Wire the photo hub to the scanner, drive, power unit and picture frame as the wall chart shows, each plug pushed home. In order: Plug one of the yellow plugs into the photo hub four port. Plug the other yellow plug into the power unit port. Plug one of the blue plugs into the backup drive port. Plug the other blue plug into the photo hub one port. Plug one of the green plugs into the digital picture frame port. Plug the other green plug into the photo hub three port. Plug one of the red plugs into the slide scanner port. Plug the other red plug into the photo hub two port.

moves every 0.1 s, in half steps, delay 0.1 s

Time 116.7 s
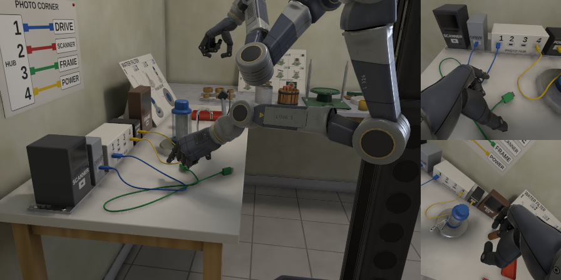C520 R507532542500600500401500514017t517524606i517570607m506544574r490540566l479539560e533529485 L489594472484581556596500528070t515511623i516395624m506457578r490460566l478461560e587552405

hold
L503498497m500499498
L502498494 B500499499
L503500493 B501498498
L504500491 B502496498
L503500486 B502495497
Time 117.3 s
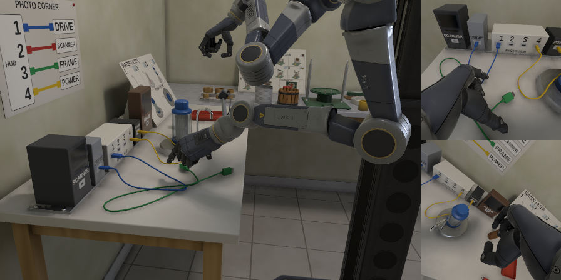C520 R508532542500600500401500514017t517524606i517570607m506544574r490540566l479539560e533529485 L489594472484581556596500528072t515512623i515395624m506456575r490460566l478461560e588552406

L502500484500498500500 B502495496
L504498482 B502494496
L504498478499498502500 B502493495
L505498474500498500500 B503492494
L506500472500496500500 B504492494
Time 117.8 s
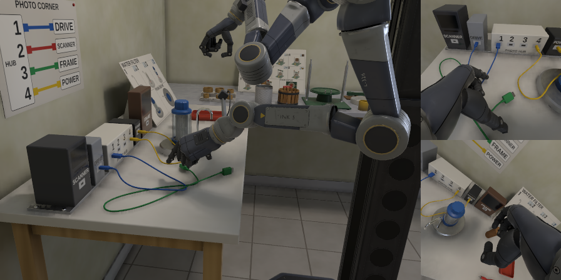C520 R508532547500600500401500515017t517524606i517570607m506544574r490540566l479539560e533529489 L489594472484581556596500527072t515512623i515395624m506456575r490460566l478461560e590551409

L504500472 B504491494
L506500468500498500500 B504490493
L506498466500496500500 B504488492
L507498464 B504488492
L508498462500496500500 B505488491
